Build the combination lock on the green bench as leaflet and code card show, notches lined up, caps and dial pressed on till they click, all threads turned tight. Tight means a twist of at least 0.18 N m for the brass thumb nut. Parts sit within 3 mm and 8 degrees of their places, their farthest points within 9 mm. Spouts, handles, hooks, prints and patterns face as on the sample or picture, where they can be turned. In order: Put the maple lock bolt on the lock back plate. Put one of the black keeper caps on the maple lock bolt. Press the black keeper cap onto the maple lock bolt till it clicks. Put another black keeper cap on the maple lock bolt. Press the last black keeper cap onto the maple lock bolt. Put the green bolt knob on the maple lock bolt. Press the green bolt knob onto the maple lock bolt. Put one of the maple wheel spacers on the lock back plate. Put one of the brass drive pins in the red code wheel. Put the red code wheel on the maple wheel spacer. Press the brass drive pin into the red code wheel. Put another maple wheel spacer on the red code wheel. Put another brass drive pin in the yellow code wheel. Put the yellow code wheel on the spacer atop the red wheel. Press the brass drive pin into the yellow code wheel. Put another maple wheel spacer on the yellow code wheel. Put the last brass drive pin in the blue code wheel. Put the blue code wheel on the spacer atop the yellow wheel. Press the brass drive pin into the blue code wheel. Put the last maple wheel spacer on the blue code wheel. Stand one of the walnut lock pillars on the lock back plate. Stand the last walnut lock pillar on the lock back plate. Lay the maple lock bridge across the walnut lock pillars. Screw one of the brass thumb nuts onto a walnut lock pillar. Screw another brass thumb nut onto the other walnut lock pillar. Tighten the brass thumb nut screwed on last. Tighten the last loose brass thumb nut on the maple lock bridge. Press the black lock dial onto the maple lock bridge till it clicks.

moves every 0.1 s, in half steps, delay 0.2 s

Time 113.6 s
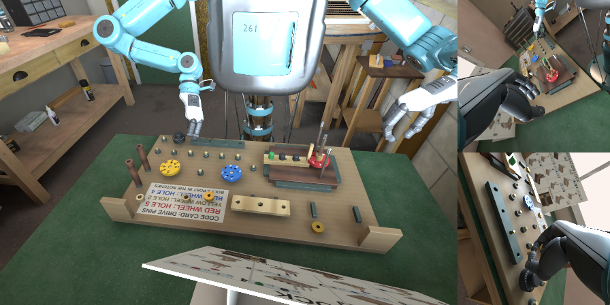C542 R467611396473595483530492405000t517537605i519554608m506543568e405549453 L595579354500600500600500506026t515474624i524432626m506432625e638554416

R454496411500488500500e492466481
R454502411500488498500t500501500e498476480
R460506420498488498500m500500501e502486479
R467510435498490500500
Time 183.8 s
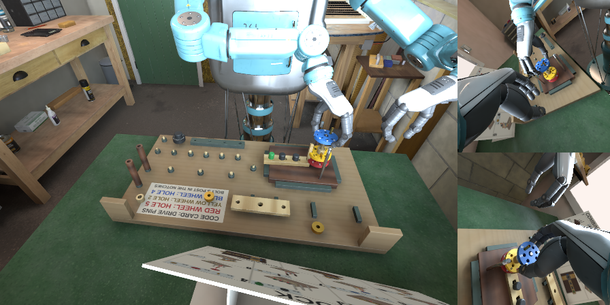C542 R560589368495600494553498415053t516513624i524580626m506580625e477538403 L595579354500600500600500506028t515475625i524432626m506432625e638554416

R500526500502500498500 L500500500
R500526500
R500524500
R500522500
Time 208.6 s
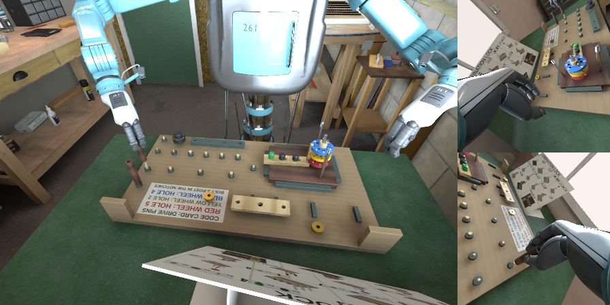C542 R437592369503600495545494411009t515534624i524557625m506559625e397526456 L591582346500600500585500552028t515475625i524432626m506432625e638557419

R576470493498494502500
R592474490499492504500t500510497i499496499
R604476489499492504500t500509497e523506440
R610478490497492505500e529508433
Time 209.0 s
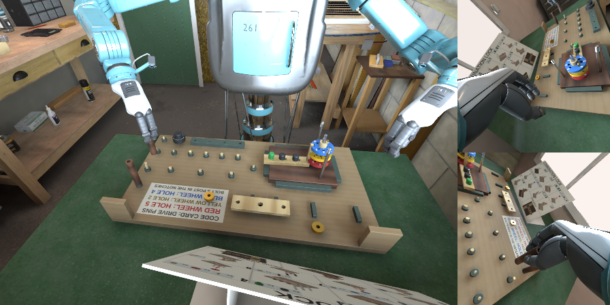C542 R449586368501600494548494412009t515534624i523556625m506559625e398526453 L591582346500600500585500552028t515475625i524432626m506432625e638557419

R612480490496490503500t500508498e535510430
R612480490496490503500i500496499m500496499
R610482488496490503500
R610482490497490505500
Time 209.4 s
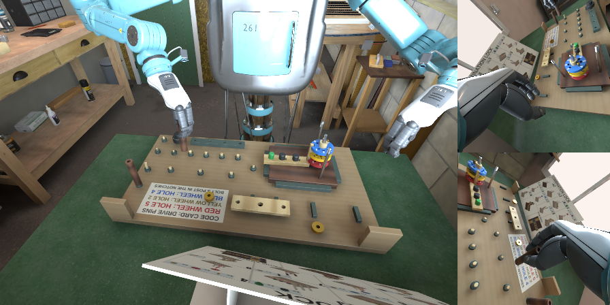C542 R472581366499600493554494416009t515534624i523557625m506559625e404528439 L591582346500600500585500552028t515475625i524432626m506432625e638557418

R612484490497492505500t499506498i499497499m500497498
R612484488496492503500t499504499i499498499
R612486488496490503500t499503499i499499499m501498499e580500431
R610486490496490503500e585494436
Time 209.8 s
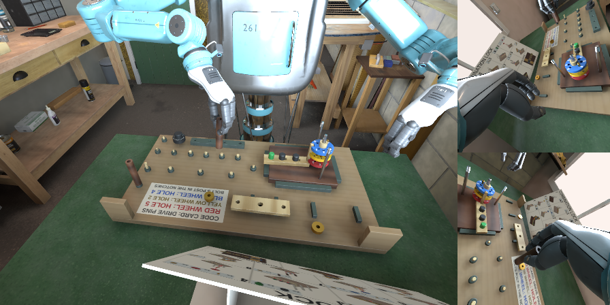C542 R496577363496599490559495420009t515534624i524557625m506560625e416530423 L591582346500600500585500552028t515475625i524432626m506432625e638557418

R610488490497492505500t500506498i499498499m500497499e591498443
R612488490496492503500t501508497i499497499m500496498e596496448
R612488490496490503500t501509497i499496499m499495498
R610488490496490503500t501511497i499495499m500494498
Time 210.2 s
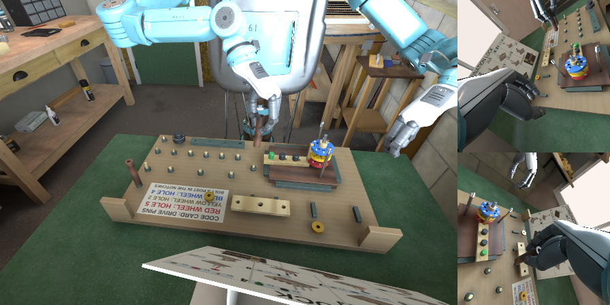C542 R520575361494599488565495424010t514533624i523557625m507560625e434530409 L591582346500600500585500552028t515475625i524432626m506432625e637557418

R610488490496490503500t501514496i499493498m500492497
R608488491495492503500t501515495
R596492491495492503500t501513496
R580494492496492501500t501511497i499495498m499494498e578488495
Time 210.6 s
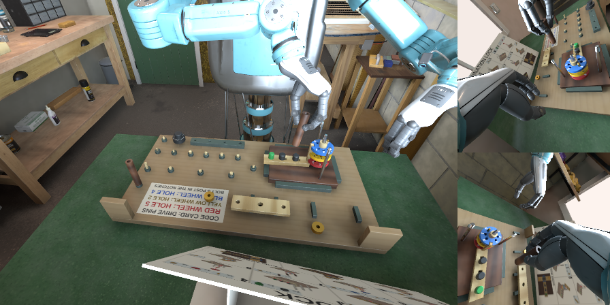C542 R543572358492599485570495429009t515534624i524556625m507560625e456529401 L591582346500600500585500552028t515475625i524432626m506432625e638557418

R560496494498494500500t501509497m499495498
R544500497498496500500t501508498i499496499
R524504497i499497499m500496498
R508506498t501507498
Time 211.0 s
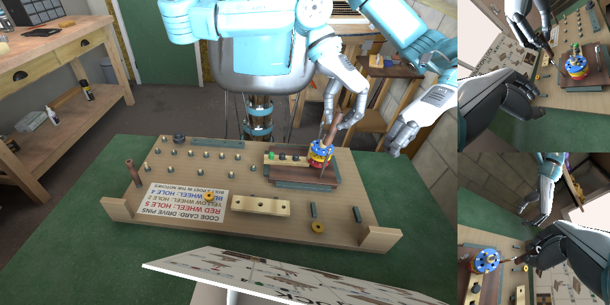C542 R559571357491598483573495432009t515534624i524556625m506560625e473527400 L591582346500600500585500552028t515475625i524432626m506432625e638557418

hold
R498504500t500506499
hold
Rt500507498
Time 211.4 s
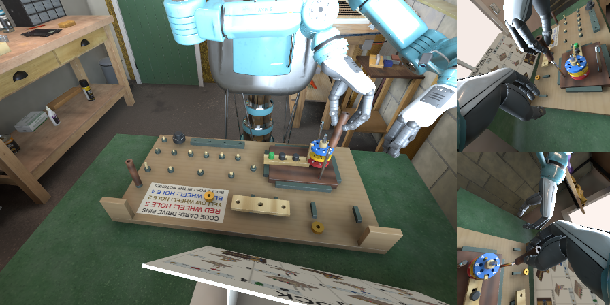C542 R561572357491598482574495433009t515534624i524557625m506560625e477527400 L591582346500600500585500552028t515475625i524432626m506432625e638557419

Rt500506498m500497499
Rt500505498i499498499
Rm500498499
R498500502t501506498m500497499
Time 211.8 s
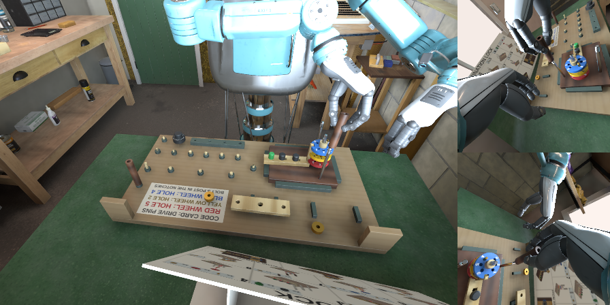C542 R561572357491598482574494433010t515533624i524556625m506560625e476527400 L591582346500600500585500552028t515475625i524432626m506432625e638557419

Rt501509498i499496499m500496499
Rt501512496i499494498m500494497
Rt501513496m500493497
R500504500t501512497
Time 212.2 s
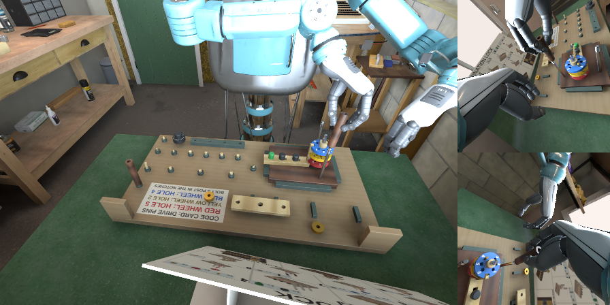C542 R561572357491598482574494433010t515534624i523557625m507560625e476527400 L591582346500600500585500552028t515475625i524432626m506432625e638557419

R498508500t501511497m499494498
R498506498
R495504497t501510497i499495498m500495498
R495502493503500495500t501508498i499496499m500496498
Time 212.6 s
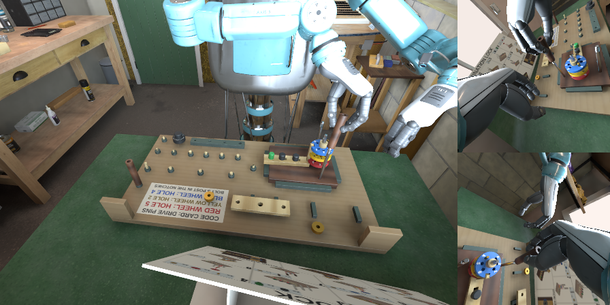C542 R561573357491598482574494433009t515534624i524556625m507559625e476528400 L591582346500600500585500552028t515475625i524432626m506432625e638557419

R492500491508500490500t500507498
R490502490515500485500i499497499e479496498
R489504488519500482500t500506499m500497499e477490496
R492502491514500487500e485492497
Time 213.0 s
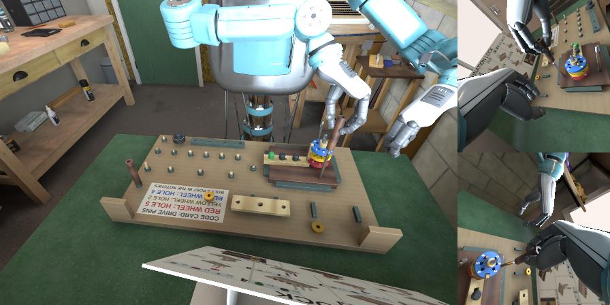C542 R559574356496599487573494432009t515534624i524557625m506559625e474529400 L591582346500600500585500552028t515475625i524432626m506432625e638557419

Rt500505499e494498499
Ri500498499
Rt500504498i500499499m500498499
Rt500503499i500499500m500499499
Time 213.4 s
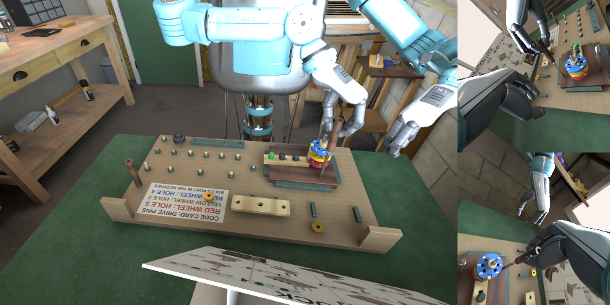C542 R558574355503600495573494432010t515533625i523556625m506560625e471528400 L591582346500600500585500552028t515475625i524432626m506432625e638557419

R500504500504500499500t500502499i500499500
R500508500505500497500t501506499i499497500m500497499
R500516498505500497500t501510497i499495498m500495498
R500526498502500500500t501511497m500494498
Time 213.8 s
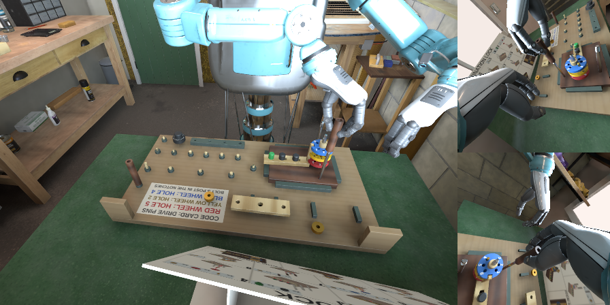C542 R558575355504600496573495432011t515533624i524557625m506560625e471528400 L591582346500600500585500552028t515475625i524432626m506432625e638557419

R500542500t501509497m500495498
R498556500t501508498i499496499
R500560500
R500560500t501509497
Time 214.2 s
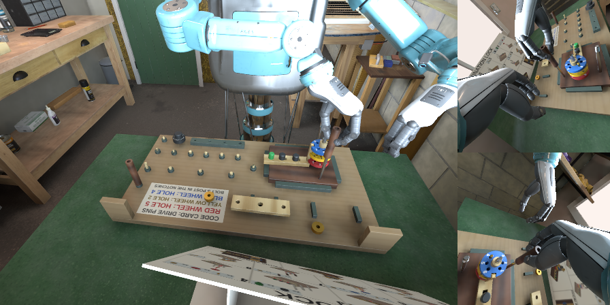C542 R558580355504600498573495432009t515534624i524556625m507560625e471531400 L591582346500600500585500552028t515475625i524432626m506432625e638557419

R500560502
R500556500t500507498m500496499
R500544500
R500530500
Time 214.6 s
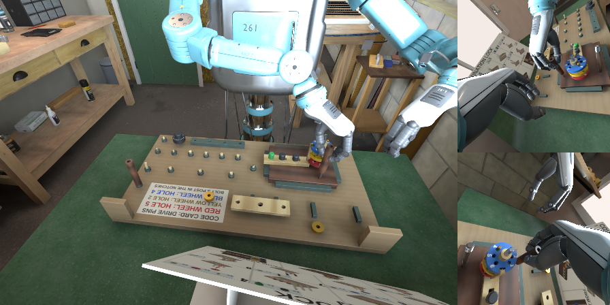C542 R558594355504600498573495432009t515534624i524557625m507560625e472538402 L591582346500600500585500552028t515475625i524432626m506432625e638557419

R500516500t501507498
Ri499497498
Rt501506499i499497499m500497499
hold
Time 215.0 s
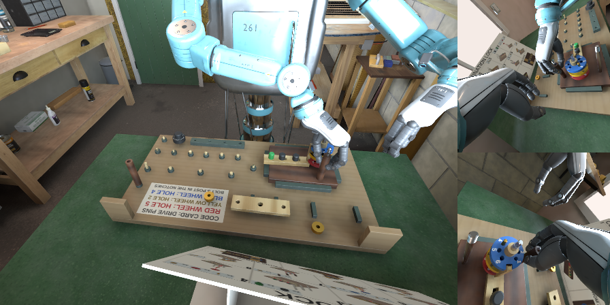C542 R558600355505600497573495432009t515534624i524556625m507560625e474542404 L591582346500600500585500552028t515475625i524432626m506432625e638557419

Rt501507498m499496498
hold
Rt500504499i499498499m500498499
Rt500501500i500499500m501500500
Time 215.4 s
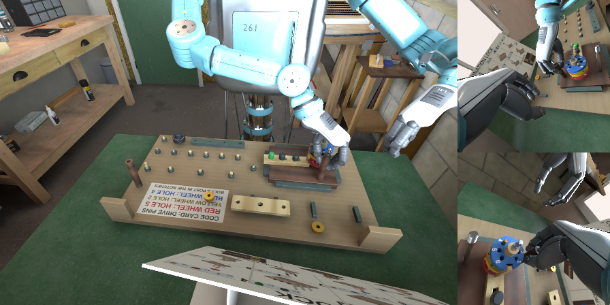C542 R558600355505600497573495432009t515534624i524557625m506559625e474542404 L591582346500600500585500552028t515475625i524432626m506432625e638557419

Rt500499500i500501500m501501500
Rt500499500i500501500m500501500
Rt500498500i500502500m500502500
Rt500497500i500503500m500503500
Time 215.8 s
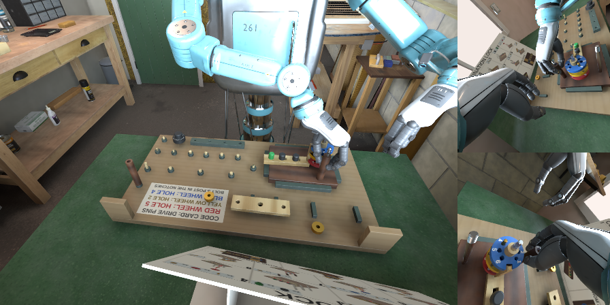C542 R558600355505600497573495432011t515533625i524557626m507560625e474542404 L591582346500600500585500552028t515475625i524432626m506432625e638557419

Rt500495500i500508500m500506500
Rt500494500i500509500m500507500
Rm500505500
Rm500502500
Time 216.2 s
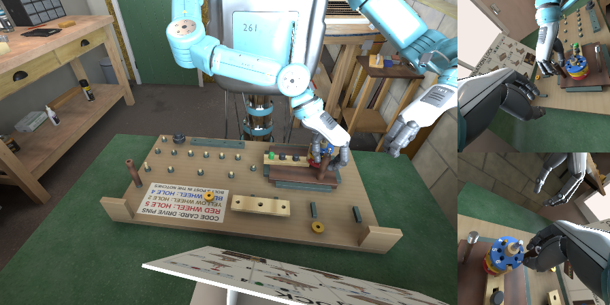C542 R558600355505600498573495432021t515529625i524563626m507565625e474542404 L591582346500600500585500552028t515475625i524432626m506432625e638557419

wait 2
R500498500
R500486500
R500470500e494478491
R500458500
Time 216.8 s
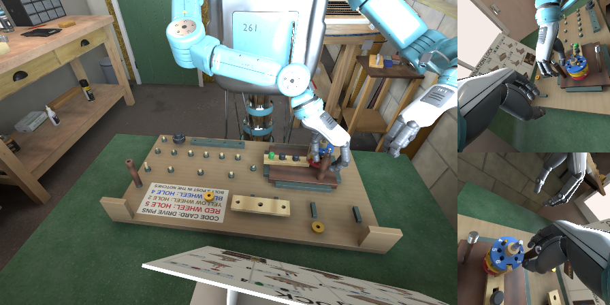C542 R558600355505600498573495432028t515525625i524568626m507569625e474542404 L591582346500600500585500552028t515475625i524432626m506432625e638557419

R498452500
R498446500
R492444500
R463450499
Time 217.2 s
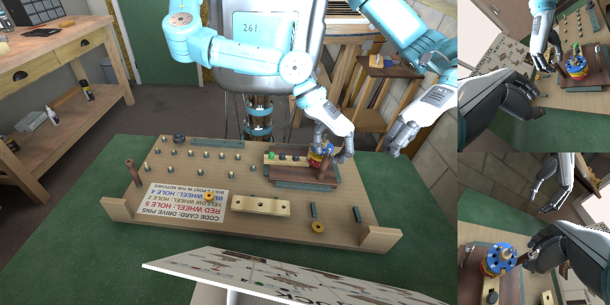C542 R558592355505600497573495432028t515525625i524568626m507569625e472537402 L591582346500600500585500552028t515475625i524432626m506432625e638557418

R429462500
R404476499e409484506
R396488498e405488513
R394496501e406494521
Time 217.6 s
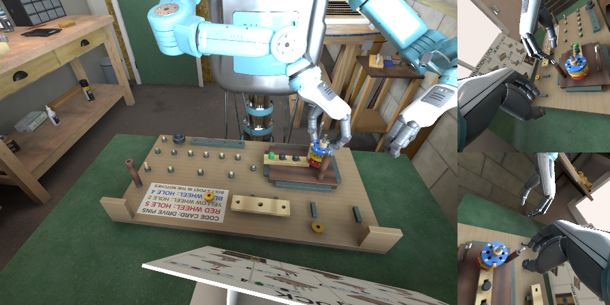C542 R551581355505600497573495432028t515525625i524568626m507569625e463533401 L591582346500600500585500552028t515475625i524432626m506432625e638557419

R394500501e408498529
R392502499e413496534
R394504499e420494536
R394506499
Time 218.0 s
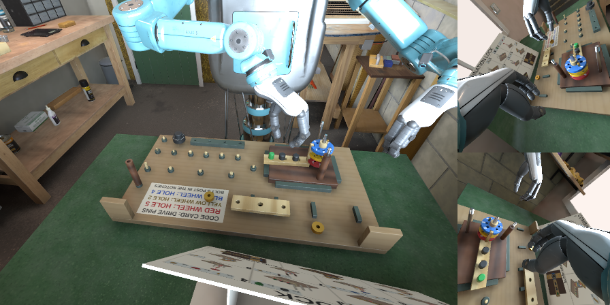C542 R531580355505600497573495432028t515525625i524568626m507569625e443531405 L591582346500600500585500552028t515475625i524432626m506432625e638557419

R394510501
R394510501500500500500
R394510499
R394512499
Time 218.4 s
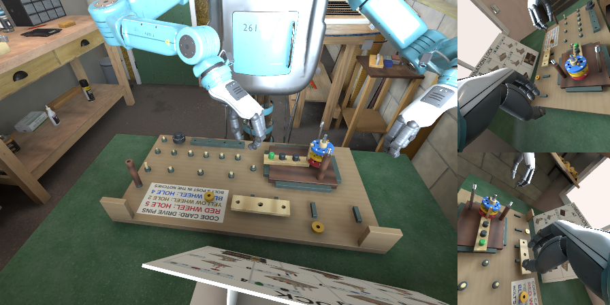C542 R505581355505600497573495432028t515525625i524568626m507569625e426530414 L591582346500600500585500552028t515475625i524432626m506432625e638557419

R394512499e451492549
R394512501e454490548
R394512499498502502500
R394516501
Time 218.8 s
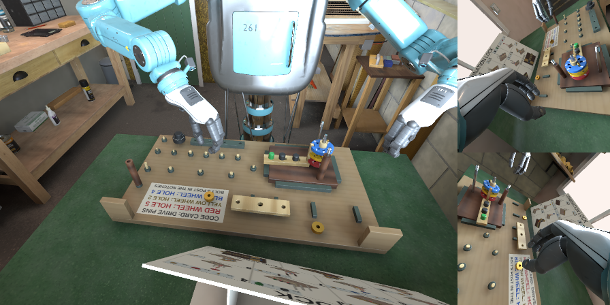C542 R483583355505600497573494432028t515525625i524568626m507569625e414530425 L591582346500600500585500552028t515475625i524432626m506432625e638557419

R394516499
R396516500
R400514500
R410516500
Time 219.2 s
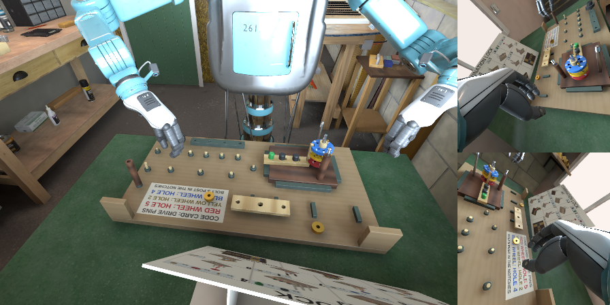C542 R460586355504600496572494431028t515525625i524568626m507569625e407530435 L591582346500600500585500552028t515475625i524432626m506432625e638557418

R425514501
R441512500
R457510500e498498502
R478510500500500500500
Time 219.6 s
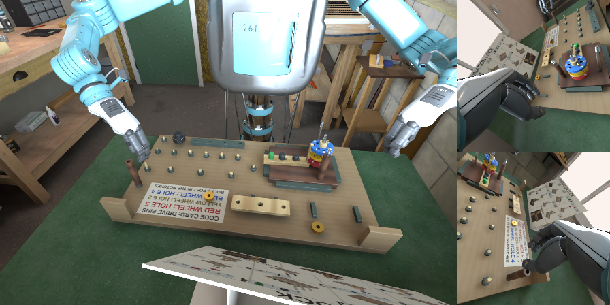C542 R441589355504600496572494431028t515525625i524568626m507569625e404531440 L591582346500600500585500552028t515475625i524432626m506432625e638557418

R492508500
hold
hold
hold
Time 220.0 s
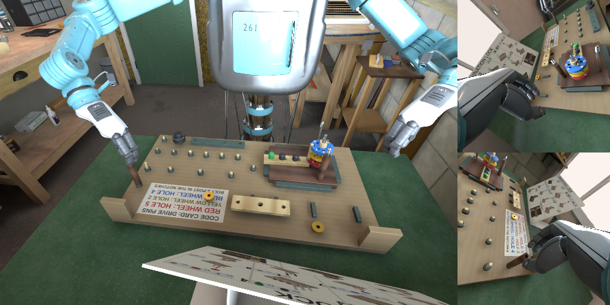C542 R435591355504600496572494431028t515525625i524568626m507569625e404531440 L591582346500600500585500552028t515475625i524432626m506432625e637557419

R502512498
R502526498
R502538498
R500540500
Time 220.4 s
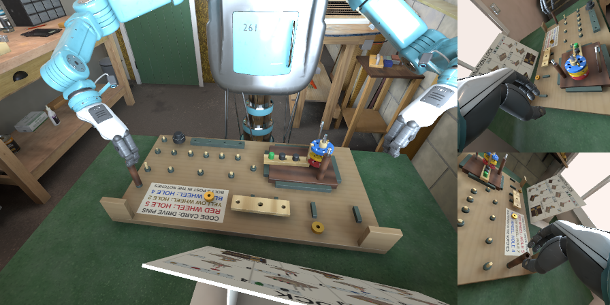C542 R435592355504600496572494431028t515525625i524568626m507569625e404532440 L591582347500600500585500552028t515475625i524432626m506432625e637557419

R500534500
R500526500
hold
hold
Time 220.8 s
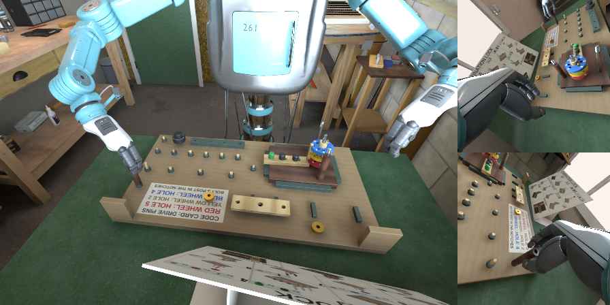C542 R435601354504600496572494431028t515525625i524568626m507569625e406535439 L591582346500600500585500552028t515475625i524432626m506432625e637557419

hold
Rt501507500i500494500m500494500
hold
Ri500494500m500494500
Rt500505500i500494500m500494500
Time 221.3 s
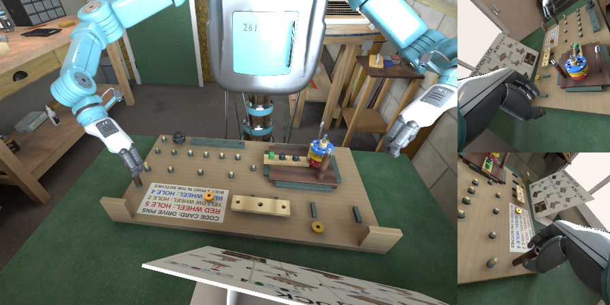C542 R435602354504600496572494431023t515528625i524566626m507566626e406536439 L591582346500600500585500552028t515475625i524432626m506432625e637557419

Rt500504499i500497499m500497499
R500502500t501515495i499492497m499493497
Rt502522491i498490496m499490495
Rt502520492
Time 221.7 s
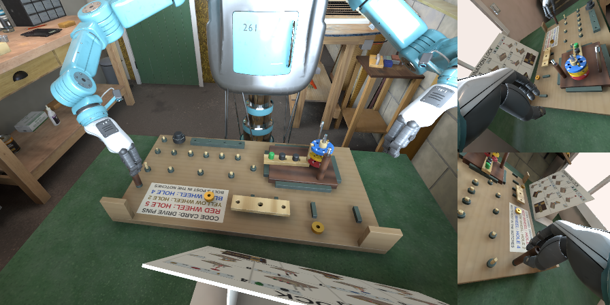C542 R435602354504600496572494431012t516533625i524559625m507561625e406536439 L591582346500600500585500552028t515475625i524432626m506432625e637557419

R500498500t502521492i498489496m499489495
R500494500t502521492m499488495
R500486500t502520492
R500478500t502519492m500490495
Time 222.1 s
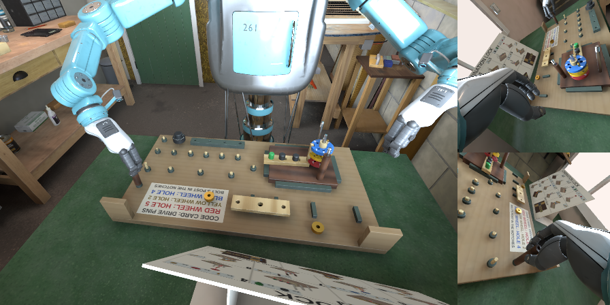C542 R435602355504600496572494431008t515537623i524559625m506560625e406536439 L591582346500600500585500552028t515475625i524432626m506432625e637557419

R500472500t502517494i497490497m500491496
R500470500t502516494i497491497m500492496
R500468500t501515495
R502466500t501514495i498491497m501493497
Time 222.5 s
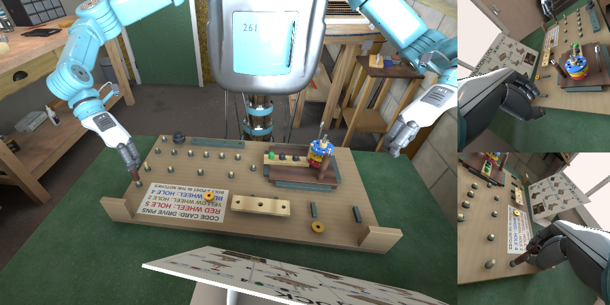C542 R435598355504600496572494431007t515537623i524559625m505559625e406534440 L591582346500600500585500552028t515475625i524432626m506432625e637557419

R513464502498498500500t501513495i499492497m501494497e493478504
R532466508t501512496m500495498
R558470515498496500500t501511496i499493497
R579474519498496502500t501512496
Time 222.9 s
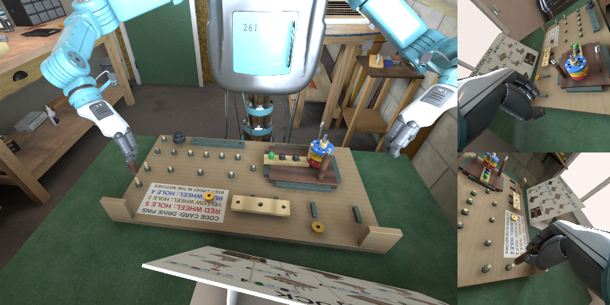C542 R437590355504600495573494432008t515536624i524558625m506559625e404531440 L591582346500600500585500552028t515475625i524432626m506432625e637557419

R592474522498494502500m500494497
R600476523496494503500t502514495i498493498m500493497
R605480524496494503500t502515495
R607482526498494502500t503516494i498492497e515494471
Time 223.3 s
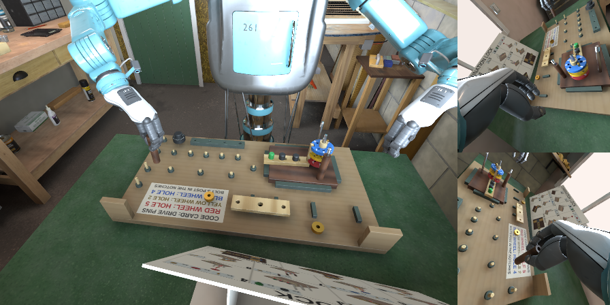C542 R451585358503600494575494434008t514536624i524558625m506559625e403528441 L591582346500600500585500552028t515475625i524432626m506432625e637557419

R607482526498494500500e519494464
R607484526496494501500t502515495
R607486526496494503500
R607484526496494503500
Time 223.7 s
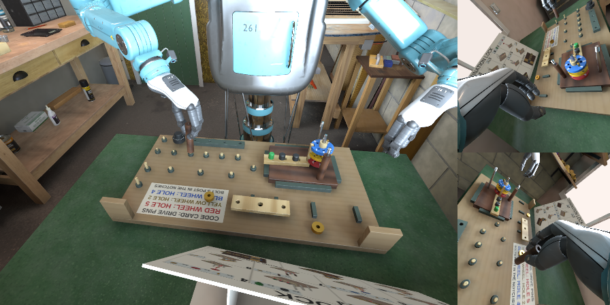C542 R476580364501600492578494438008t515536623i524558625m506559625e406527435 L591582346500600500585500552028t515475625i524432626m506432625e638557418

R607484526496492501500
R605486526496492501500
R605488526496494503500
R607488524496494503500e572502441
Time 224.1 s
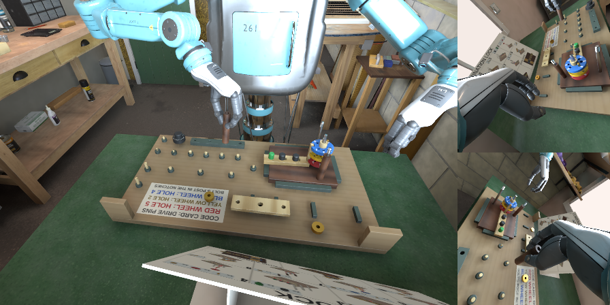C542 R499577369499599488582494442008t515536624i524558625m506559625e415529424 L591582346500600500585500552028t515475625i524432626m506432625e638557418

R607486526496494503500
R607488526496494501500
R607490526496494501500
R605490526496494503500
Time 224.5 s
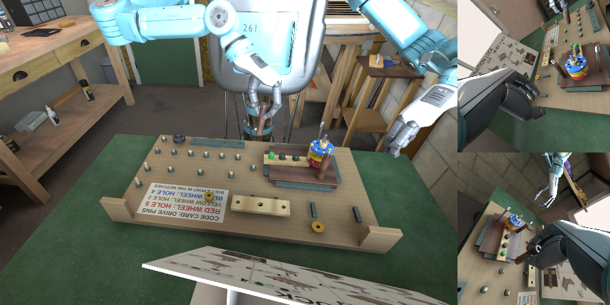C542 R522574375498599486584494446008t515536624i524558625m506559625e429530412 L591582346500600500585500552028t515475625i524432626m506432625e638557418

R605490526496494503500
R605490524496494501500t503514495e598492472
R596492524496494501500
R584494522496494501500
